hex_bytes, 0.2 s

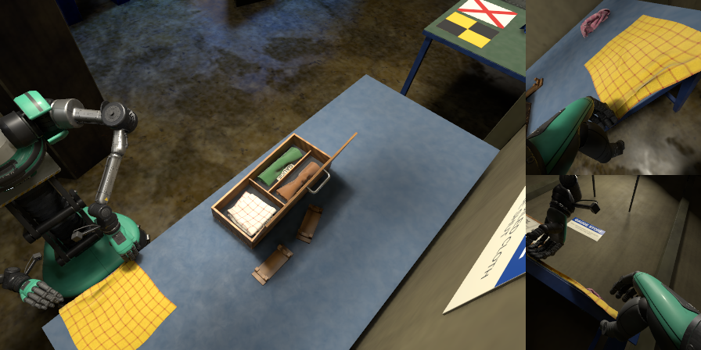R -697 1244 320, 84 40 -37, 36 -92 -17, 50, tips 15 14 124, 21 80 125, 4 79 125, -13 79 122, -28 82 109. L -502 1227 484, -18 98 11, -69 -20 69, 34, tips 15 -23 124, 21 -71 126, 4 -71 125, -12 -72 122, -27 -74 109. Base. Camera 2069, 2 82 57, 100 -2 0

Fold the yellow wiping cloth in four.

7E780C8258008008007A08008008008008008008008008008008008008008008007EF80A7C387F7FA822955800800800800800800800800800800800800800800800800800800
